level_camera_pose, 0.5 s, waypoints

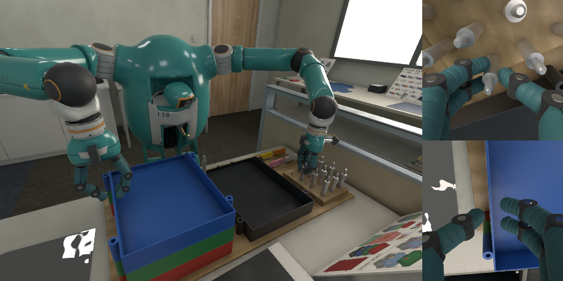R -216 314 352, 5 100 3, 89 -6 46, 16, tips 0 -17 145, 12 16 147, -12 16 147. L 349 427 616, 1 100 5, -4 5 -100, 7, tips 0 13 146, 12 -11 147, -12 -11 147. Base. Camera 516, 1 46 89, 100 -2 0
R446579338505600503589494546016t500500500i500500500m500500500 L587607404501600505496505400007t500500500i500500500m500500500 B500500500

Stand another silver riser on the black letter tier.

R446579338505600503588494546015 L587602404501600505496505400000t500489495i500509496m500508496
